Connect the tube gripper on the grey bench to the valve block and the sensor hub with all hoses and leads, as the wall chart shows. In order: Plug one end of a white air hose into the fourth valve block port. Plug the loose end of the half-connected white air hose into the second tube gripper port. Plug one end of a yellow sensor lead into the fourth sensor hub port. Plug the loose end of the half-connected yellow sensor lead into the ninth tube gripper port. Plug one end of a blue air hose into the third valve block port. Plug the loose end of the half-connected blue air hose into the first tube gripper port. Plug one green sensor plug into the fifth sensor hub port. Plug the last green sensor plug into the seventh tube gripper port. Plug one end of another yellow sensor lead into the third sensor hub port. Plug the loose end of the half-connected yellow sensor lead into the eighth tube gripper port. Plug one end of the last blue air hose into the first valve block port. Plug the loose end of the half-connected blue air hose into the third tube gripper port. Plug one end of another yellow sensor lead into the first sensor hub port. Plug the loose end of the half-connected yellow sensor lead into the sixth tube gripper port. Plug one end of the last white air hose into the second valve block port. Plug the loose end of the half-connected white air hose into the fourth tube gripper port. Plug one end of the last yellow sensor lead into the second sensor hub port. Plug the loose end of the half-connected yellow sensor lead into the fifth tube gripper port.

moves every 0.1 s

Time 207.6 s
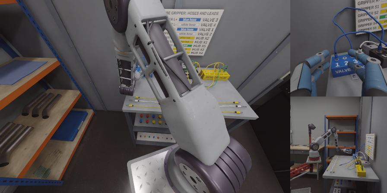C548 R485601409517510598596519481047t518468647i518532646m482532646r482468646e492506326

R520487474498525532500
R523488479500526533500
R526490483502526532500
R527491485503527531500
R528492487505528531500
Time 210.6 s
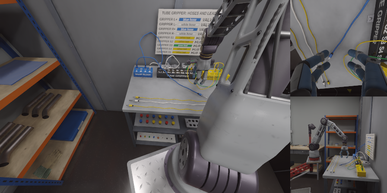C548 R588602376509600499524499597047t518468647i518532646m482532646r482468646e556480306

R529518496506533510500
R523519498504527508500
R515520500501518506500
R509518501500510504500
R504511501
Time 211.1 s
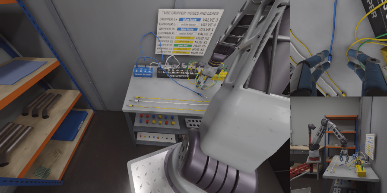C548 R596611375498600502557500582047t518468647i518532646m482532646r482468646e566485311

R502504501500501500500
hold
hold
R496504493500502500500t500502500i500499500m500499500r500502500
R493510487500505500500t500506500i500495500m500495500r500505500
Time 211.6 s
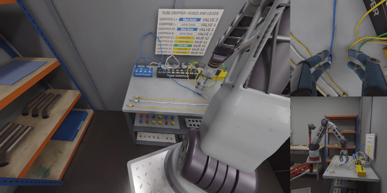C548 R596613374498600502559500581046t518469647i518531646m482532646r482469646e566485311

R491514485500507501500t500509500i500492500m500492500r500508500
R492515487500507501500t500510500i500489500m500489500r500511500
R494517490500507500500t500505500i500491500m500491500r500505500
R496519493500506500500t500504500i500496500m500496500r500505500
R498518496t500501500i500500501m500500501r500501500
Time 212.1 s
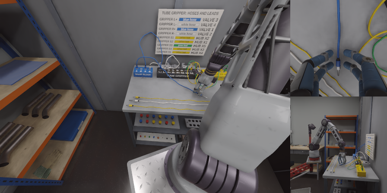C548 R593621369497600502568500573024t518480647i518520646m482521646r482479646e567486312

R500514498t500507498i500493498m500493498r500509498
R500510500t500501500i500499500m500499500r500501500
R500507500t500503499i500496499m500496499r500504499
R499506500t500498501i500501501m500501502r500498502
Rt500498501i500501501m500502502r500498502
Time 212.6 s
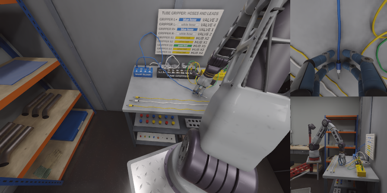C548 R593624369498600502568500573018t518483646i518517646m482517645r482483645e568488314

Rr500497502
Rt500498501r500497502
Rt500500501i500499501m500501502r500498502
Rt500504500i500496500m500498501r500502501
Ri500495500m500497501
Rt500505500i500495500m500496501r500503501
Rt500504500i500495500
Rt500504500i500495500m500496501r500503501
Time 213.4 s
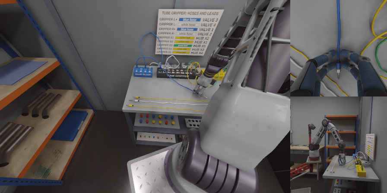C548 R593624369498600502568500573008t518488647i518512647m482515646r482484646e567487314

R499507499t500505500i500495500m500496500r500504501
Rt500505500i500495500m500495500
Rt500505500i500494500r500504501
Rt500506499m500501500r500499500
Rt500507499i500493499
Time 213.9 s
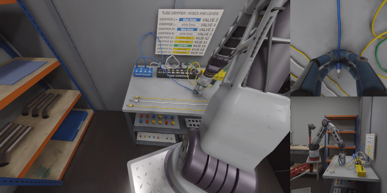C548 R593624369498600502568500573002t518491648i518510648m482513647r482486647e567487314

Rt500508496i500489495m500491497r500508497
Rt500519490i500473485m500474488r500525489
R499508500500500500500t500529481i500460472m500462476r500538477
R499507499t500532479i500456467m500459472r500541472
Rr500540473
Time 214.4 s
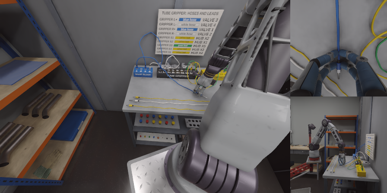C548 R593624369498600503568499573000t518493647i518508647m482511646r482489645e568487314

Ri500457468
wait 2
R499499500
R499490500
R497478502503501498500
R494470505508502496500
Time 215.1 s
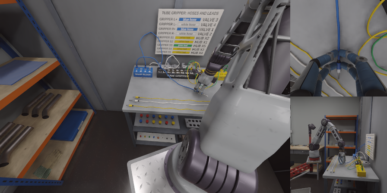C548 R592618369499600505569496573000t518493647i518507647m482511646r482489645e566485311

R487466509515505494500
R482467514521508492500
R477469518525511493500
R475474522526511495500
R474478523527511498500
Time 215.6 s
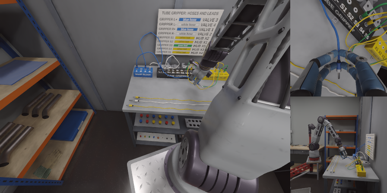C548 R582603379514590542577463553000t518493647i518507647m482511646r482489645e554475295

R474480524527510500500
R474482525527509503500
R471484528527508506500
R471487529527507509500
R473489529527507510500
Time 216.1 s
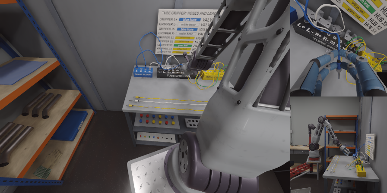C548 R569594393517563576587454519000t518493647i518507647m482511646r482489645e548474294

R474491529526505512500
R474492530526504514500
R475494531526503515500
R477497531525502516500
R479500532524500516500
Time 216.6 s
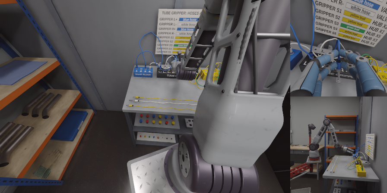C548 R556589410512528595597475496000t518493647i518507647m482511646r482489645e546482312

R481502532524499516500
R485505530521499515500
R489507526518499513500
R494508522513499509500
R497509517509499505500
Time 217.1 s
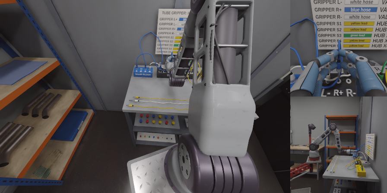C548 R550591423507500600600499493000t518493647i518507647m482511646r482489645e544499334

R499505510505499502500
hold
hold
hold
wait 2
R501502501
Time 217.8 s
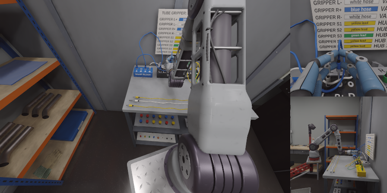C548 R550592425507497600600500493000t518493647i518507647m482511646r482489645e544502337

R501505501500500499500
R501511501
R500514500
R500513500
R500509500
